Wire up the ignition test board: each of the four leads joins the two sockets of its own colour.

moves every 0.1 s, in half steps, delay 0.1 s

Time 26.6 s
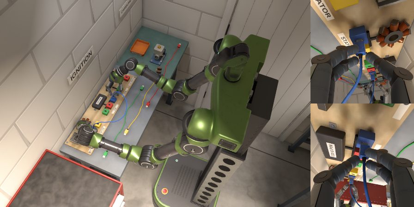C557 R455890516481587455598517492008t500488646i512513646m488512647e561860505 L429890453520587546425483564009t500514645i512486646m488488647e515858396

R502502499t500501500i500497500m500498500 L502502499t500491497i500507498m500508497
R502510499t500508497i500495498m500494498 L504508499t500498500i500503500m500501500
R504516499t500497501i500501501m500500501 L505516497t500491496i500507498m500508497
R504520499t500497501i500501501 L505520497t500490495i500507497m500509496
R507526498t500496501m500501501 L506526495t500494497i500504498m500506498
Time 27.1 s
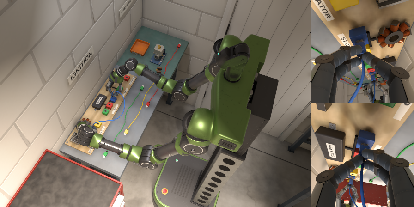C557 R455891516481587454598517492000t500492644i512508645m488509646e562860505 L429891453519587546425483564000t500508644i512492646m488492646e515859396

R507532498t500497501 L507530496t500498500i500499501m500503500
R505534497m500504501 L507532496
Rm500505502
Rt500503499i500497499m500501501 L507530498m500501500
Rt500505498i500496498m500501501
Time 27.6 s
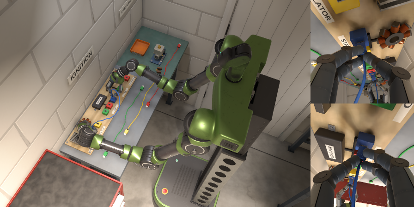C557 R456892516479587454598519491002t500488645i512510647m488504644e562860505 L429893453518586547425481563000t500510645i512494645m488495646e515859396

hold
hold
hold
hold
R506522495
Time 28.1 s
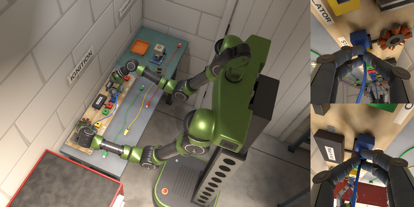C557 R456893516479587454598519491000t500489644i512506645m488504644e562860505 L429893453518586547425481563000t500510644i512493645m488495645e515859396

R506524493
R508524494
R508526494
hold
hold
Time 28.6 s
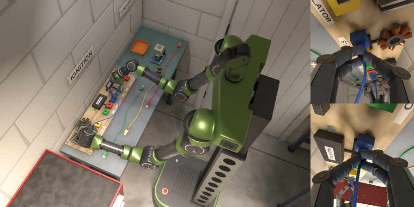C557 R456893516479586454598519491000t500488644i512506645m488504644e562860505 L429893452518586547425481563000t500510644i512493645m488495645e515859396

hold
hold
hold
R507522496 L507520498
R515510507504498493500t500502500i500501501m500503502 L505506485492500500500t500497499i500498500m500499500
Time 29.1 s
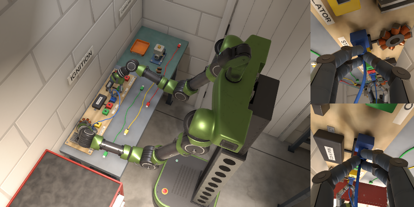C557 R456893516479586454598519491000t500488644i512506645m488504644e563860505 L429893452518586547425481563000t500510644i512493645m488495645e515859396

R525492520509498490500t500496501i500508501m500509502 L503488470487500500500t500504500i500492501m500492501
R545468539519498487500t500491502i500514502m500516503 L505464447477500506500t500510500i500487501m500485501
R564448551529500486500t500491501i500514501m500516502 L512444433470500510500t500511500i500487501m500484501
R579438549536500484500t500493500m500511501 L528438433462500516500t500509501
R588450539541500481500t500496500i500505500 L545450440457500516500
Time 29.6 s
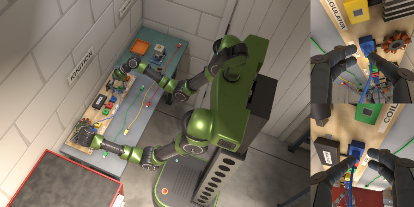C557 R463889523485592464599514494022t500479646i512519646m488518647e564861505 L430888444515592536425487565022t500520645i512481646m488481646e517860395

R588466528544500480500 L556468454455500518500
R584480519546500478500 L559482463453500517500
R575492514546500478500 L555492471453500517500
R568498510546500478500 L553498476453500517500
R560502508546498478500 L548502479453500517500
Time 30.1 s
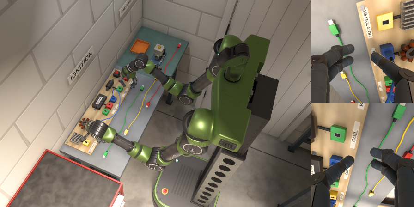C557 R480883529498600494600502496028t500477646i512522647m488522647e570864501 L440883435503600506426498567028t500523646i512478647m488478646e525863396

R553506505546498480500 L543506484453500517500
R545512503546500480500 L538512486453500517500
R537516501544500480500 L531516488455500518500
R532520499544500480500 L526520491455500518500
R526522497546500480500 L523522492454500520500
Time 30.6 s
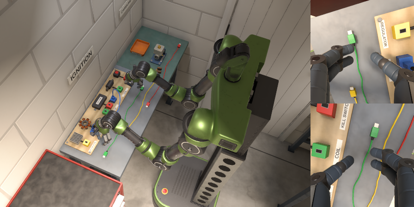C557 R489885530511596525599490495028t500477646i512522647m488522647e576866495 L447885431491596474425511566028t500523646i512478647m488478646e534866398

R522524496546500480500 L521524494452500519500
R520524496546498480500 L520524496452500519500
R520526498546498478500 L518526497454500520500
R520526498546498480500 L518526497455500518500
R518522497539500482500 L516522496462500516500
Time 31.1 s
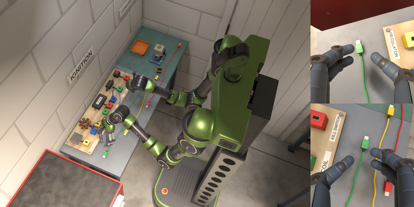C557 R494890531524581554597478490028t500477646i512522647m488522647e579868491 L451890429480581445423522560028t500523646i512478647m488478646e540867400

R513518498531500488500 L513516498469500512500
R509510498519500493500 L509510498481500509500
R504504499
L502502499
hold
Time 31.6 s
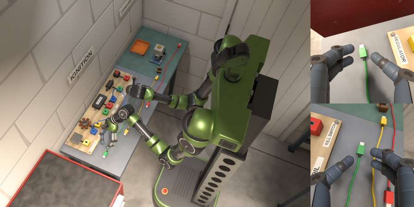C557 R496893531529569566595473486028t500477646i512522647m488522647e581868488 L452892429475569432421527556028t500523646i512478647m488478646e543868400

hold
hold
B499498500
B496490500
B491477499
R507500504500500500500 B486463499
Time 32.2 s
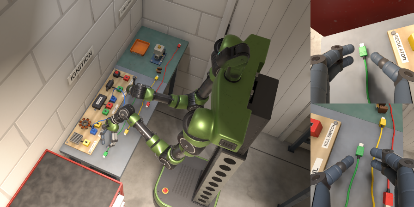C557 R497892532529569567595473486028t500477646i512522647m488522647e582868490 L454893430475569432421527556028t500523646i512478647m488478646e544868401

B482453498
B480447498
B480446498
B482451499
R495498494 B485460499
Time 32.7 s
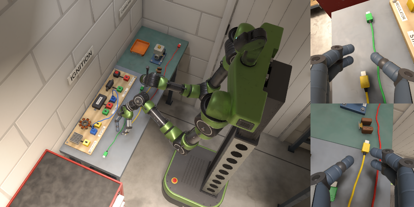C557 R519893555529569566595473486028t500477646i512522647m488522647e601868509 L474892453474568432422527556028t500523646i512478647m488478646e562868421

B490472499
B495486499
hold
hold
hold
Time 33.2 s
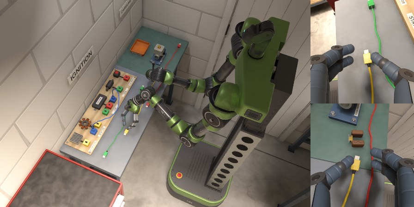C557 R525893563530569566595473485028t500477646i512522647m488522647e610868519 L481892461474569432422527556028t500523646i512478647m488478646e571868432

hold
hold
hold
hold
hold
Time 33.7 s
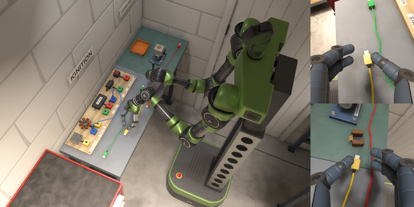C557 R526893563530569566595473485028t500477646i512522647m488522647e610868519 L481892461474569432422527557028t500523646i512478647m488478646e571868431

hold
hold
hold
R498534501499500502500 L498534499502502501500
R493566504499502504500 L492568498504504501500
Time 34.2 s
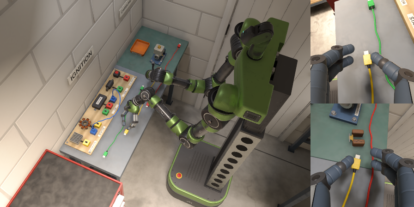C557 R525893563530569566595473485028t500477646i512522647m488522647e610868519 L481892461474569432422527557028t500523646i512478647m488478646e571868431

R493580504 L493584496504504501500
R495570503 L497572497
R498544499501500502500 L501544498
hold
R502508499 L502506499
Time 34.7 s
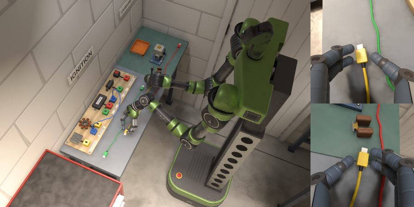C557 R524905563529569566595475484028t500477646i512522647m488522647e610868519 L479905460473570434423525558028t500523646i512478647m488478646e573868430

hold
hold
Rt500504500i500496500m500496500 Lt500495500i500504500m500504500
Rt500505500i500495500m500495500 Li500505500
Rm500495500 Lt500495500m500505500
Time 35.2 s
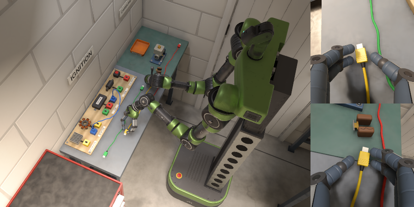C557 R524906563528569566596476484024t500479645i512520647m488520647e611868519 L479906460472570434423525559024t500521646i512480647m488479646e573868429

Rt500504500i500495500m500495500 Lt500495500i500505500m500505500
Rt500504500i500495500m500495500 Lt500495500i500505500m500505500
Rt500504500i500495500m500495500 Lt500495500i500505500m500505500
Rt500499500i500495500m500499500 Lt500500499i500505500m500499500
Ri500495500 Lt500501500i500505500m500499500
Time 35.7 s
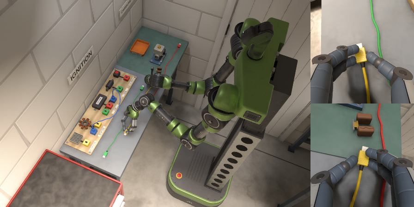C557 R524906563529569566596475484013t500484645i512513647m488515647e611868519 L479906460472570434423525559012t500515646i512487647m488484647e573868429

Ri500495500 Li500505500
Ri500495500 Li500505500m500501500
Ri500495500 Li500505500
Rt500505498i500496498m500494498 Lt500492497i500505498m500507498
Rt500520491i500486493m500482493 Lt500477489i500515492m500518493
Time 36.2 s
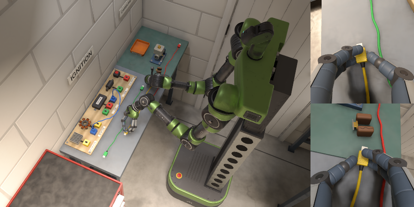C557 R524906563529569566596475484011t500483645i512507647m488516647e611868519 L479906460472570434423525559011t500516646i512494647m488483647e573868429

Rt500532481i500477486m500473486 Lt500466479i500524485m500528486
Rt500533478i500477485m500469483 L502500501t500466478i500523486m500532483
Rt500531480i500485492m500466481 Lt500471481m500535481
Rt500521489i500490495m500467484 Lt500473483
Rt500515494i500494498m500471487 Li500514491m500537480
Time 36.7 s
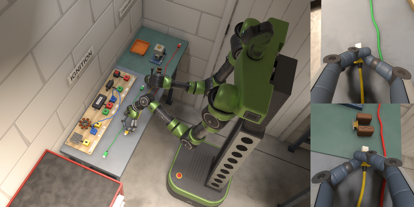C557 R524906563529569566596475484000t500492641i512495640m488518647e611868519 L479906460472570434423525559000t500508642i512505640m488482647e573868429

Rt500509497i500498499m500475489
Rt500509497i500499500m500477490
Rt500509497i500501500m500479491
hold
Rt500510496i500499499 Lt500474484
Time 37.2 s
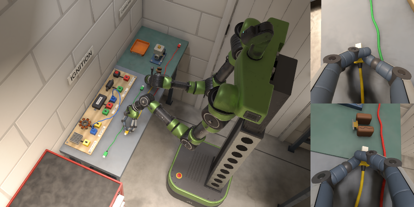C557 R524906563529569566596475484001t500489643i512496641m488517647e611868519 L479906460472570434423525559000t500508642i512505640m488482647e573868429

R500500500
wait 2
R499478498493500504500t500516492i500494497m500474488 L502476501507500498500
R499456496483498507500t500519490i500492495m500471486 L503454503514500494500
R498434493472498510500t500519491i500493496m500472487 L504434507526500489500
R497428489464498514500t500512495i500498499m500476489 L507428511534502483500t500474485m500537479
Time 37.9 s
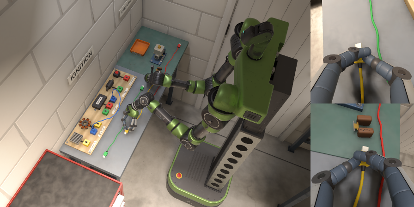C557 R523903563527573563596476486000t500489643i512495640m488516647e611868520 L480902461474573437423524560000t500508642i512505640m488482647e573868429

R494432484459500517500t500509497i500500501m500478491 L510434516541502481500
R493442481455498518500t500511496i500499500m500477490 L511442518544502480500
R491450481455498518500t500510496i500499500m500479491 L511452520544502480500
R491458481455498518500 L511458520544502480500
R492464479455498518500 L513464521544502480500
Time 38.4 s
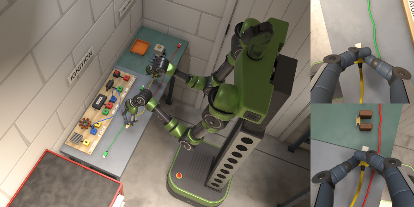C557 R522891559517591539599484493000t500488644i512495641m488516647e610868522 L481891465484591461427515566000t500508642i512506640m488482647e570868429

R492470479454498520500 L513470521546500480500t500474485m500538478
R492474479452498519500 L513476519546500478500
R491478481452498519500 L511480518544500478500
R491482481455498518500 L511482520544502480500
R493486481455498518500 L511484520544502480500
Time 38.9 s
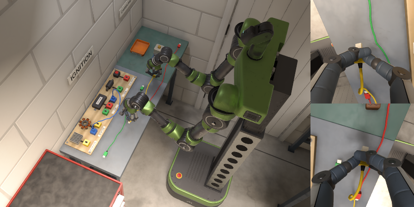C557 R519886554505600508600496498000t500488644i512495641m488516647e608867525 L484886470497600491428504570000t500509643i512506640m488482647e567867427

R494488484462500516500 L512488516539502482500
R496490486469500512500 L509490513531500486500
R498492491481500509500t500511496m500478490 L506494508519500491500
R499496496 L503496503t500475486m500538477
hold
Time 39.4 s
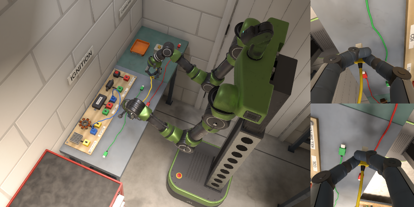C557 R518884551496599485600504498001t500488644i512495641m488516647e609867527 L485884473507599513429496570000t500509643i512506640m488482647e566867425

hold
hold
hold
hold
hold
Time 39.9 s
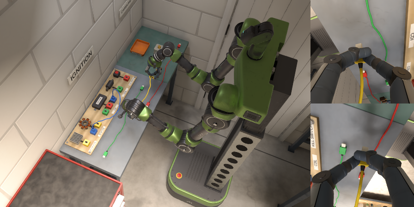C557 R518884551495599484600505498001t500488644i512495641m488516647e609867528 L486884474508599514429495570000t500509643i512506640m488482647e566867425

hold
B500504500
B501512500
B503524500
B504535500
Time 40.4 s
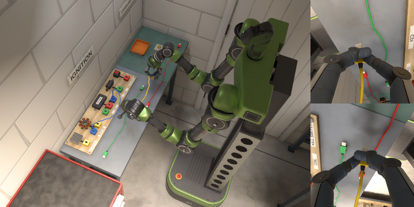C557 R517884549495599484600505498001t500488644i512495641m488516647e608867526 L485884472507599514429496570000t500509643i512506640m488482647e565867423

B505545500
B505553500
Lt500475486m500538476 B506559500
B507563500
B507565500
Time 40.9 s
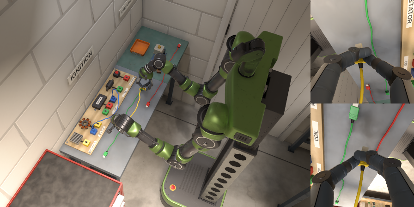C557 R503884524495599484600505498001t500488644i512495641m488516647e596867504 L471884447508599514429495570000t500509643i512506640m488483647e553867401

B507566500
B507564501
B506561501
B506555500
B505548500
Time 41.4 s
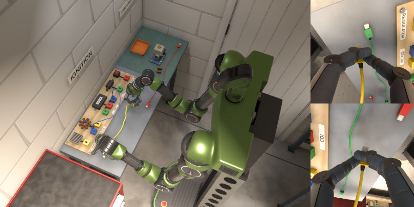C557 R486884493495599485600505499001t500488644i512495641m488516647e579867473 L454884415508599514429495570000t500509643i512506640m488483647e536867370

B504539500
B503530500
B502519500
hold
hold
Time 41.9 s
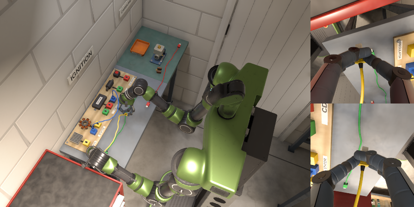C557 R478884478495599485600504499001t500488644i512495641m488516647e570867456 L446884400508599515429495570000t500509643i512506640m488483647e527867353

hold
Lt500475487m500538476
hold
hold
hold
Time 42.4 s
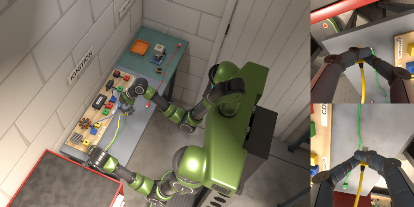C557 R478884479495599484600505499001t500488644i512495641m488516647e570867456 L446884402508599514429495570000t500510644i512507640m488483646e527867353

hold
L504498501
hold
hold
Rt500510496m500477489
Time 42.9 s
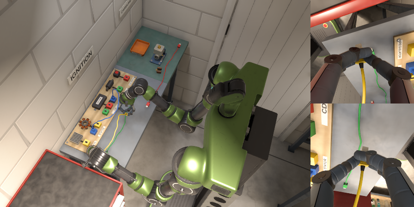C557 R478884479495599484600505499001t500488644i512495641m488516647e570867455 L446884401508599514429495570000t500510644i512507640m488483646e527867353

hold
hold
R490498493493500502500 L497498510507500498500
R477500485486500506500 L493500523514500494500
R458500473474498511500 L486500540527500487500
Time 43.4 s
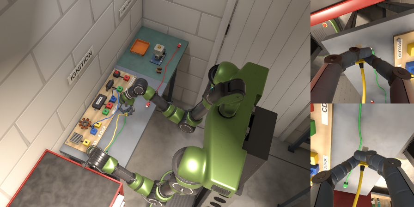C557 R477884478495598483600505498001t500488644i512495641m488515647e570867456 L446884402508598516429495570000t500510644i512507640m488483646e527867353

R444502464464498514500 L481502555536502484500
R435502458457498516500 L479502563541502481500
R430502456455500518500 L476502566544502480500
R427502457454500520500 L473502567546500480500
R422504460454500520500t500513495i500497498m500476489 L467504569546500480500
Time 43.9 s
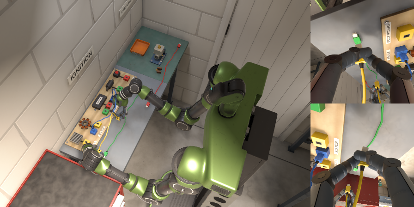C557 R465885470486590458599514497001t500487644i512495641m488515647e565866458 L442884414520590539429486569000t500510644i512507640m488483646e521866354

R413510476459498517500t500517493i500495497m500474487 L451510567539500482500m500538475
R405518496469498514500t500520490i500492495m500471485 L433518563531500486500
R401524518478500510500t500523488i500490494m500468483 L417524554522500490500
R403526529486502506500t500526485i500488492m500466480 L411526546516500494500
R419524532491502503500t500529483i500487491m500463478 L420522536
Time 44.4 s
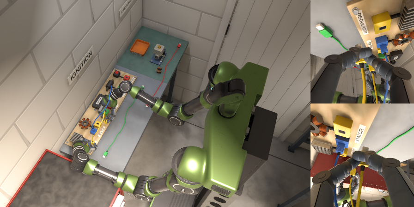C557 R446888467479576438597522494000t500488644i512493640m488515647e555862463 L430887427529575559427478565000t500511644i512507640m488484646e510861357

R438518527495500503500 L438518525506498500500
R464510516497500503500 L462510514
Rt500526485i500489492m500464479 L482504505
R496500501t500521490i500493496m500468483
Rt500515494i500497498m500472486
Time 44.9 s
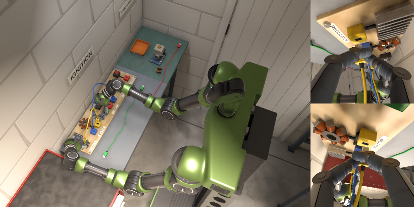C557 R436891471478573435597524493000t500489644i512492640m488516647e544855469 L420891432529573562426476563000t500511644i512507640m488484646e499855360

Rt500510497i500501501m500476489
Rm500477489
Ri500501500
hold
L501498496501502498500
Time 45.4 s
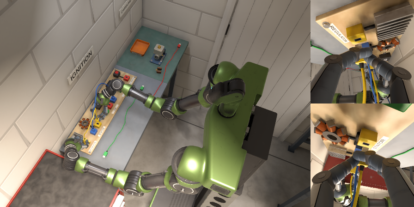C557 R436891471477573435597524493001t500487645i512494641m488515647e544855469 L419891432529573562426476563000t500511644i512507640m488484646e499855360

hold
hold
R501498498
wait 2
R502504499502504501500 L497508495501504498500
R504510501502506501500 L493514494501506496500
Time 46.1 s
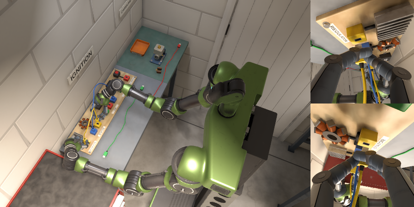C557 R436891471477573435597524493001t500487645i512494641m488515647e544855469 L419891432530573561426476563000t500511644i512507640m488484646e499855360

R503514497 L495516494501506496500
R500512492 L501514498
R498510487500502500500 L506512502
R498508485 L508510507
R500508487 L508508507
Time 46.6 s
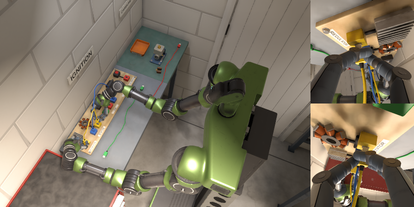C557 R436893471475573436597524490001t500487645i512494641m488515647e545856468 L419894432532573560428478566000t500511644i512507640m488484646e496853361

R502508492 L507508504
R501510496 L506512502
R501512498t500513495m500479491 L506516502
R501510498t500517492i500497498m500476489
Rt500521490i500494497m500473487
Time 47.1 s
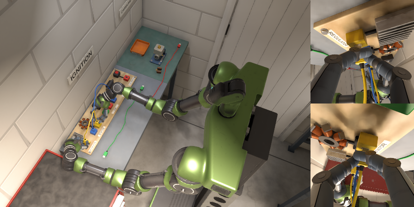C557 R435895469475573437596524490001t500487645i512494641m488514646e545856467 L419894433532572561428477565000t500511644i512507640m488484645e496853361

Rt500524488i500492495m500471485
Rt500526485i500490493m500468482
Rt500529482i500488492m500466480
Rt500530481i500487491m500464479
R501506498501500498500t500530482
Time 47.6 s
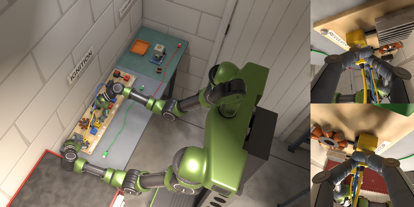C557 R435895469475573437596524490000t500488644i512492640m488515646e545856467 L419894433532572561428477565000t500511644i512507640m488484645e496853361

Rt500529483
hold
L504506499
L503496497500500500500
L500488494
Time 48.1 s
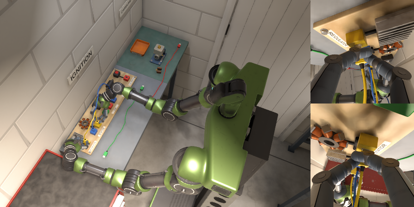C557 R435895470475573437597524490000t500488644i512491639m488515646e545856467 L419894433532572561428477565000t500511644i512507640m488484645e496853361

L498478491
L498478493
L500484494
R503504497
L499494496
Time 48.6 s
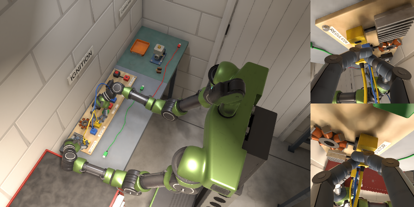C557 R435895470475573436597524490000t500489644i512491639m488515646e545856467 L419892432533572561428477565000t500511644i512508640m488484645e496853361

L499496496502500501500
hold
hold
hold
L496502493499496504500
L495506490496494505500
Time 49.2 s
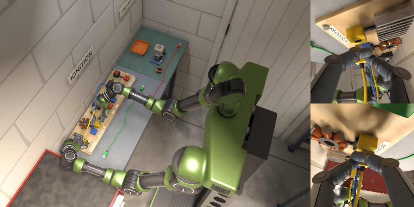C557 R435895470475573436597524490000t500488644i512491639m488515646e545856467 L419892432533572562428476566000t500511644i512508640m488484645e496853361

L496508493
L499508496
L504508501
L507510504502496501500
L507512504
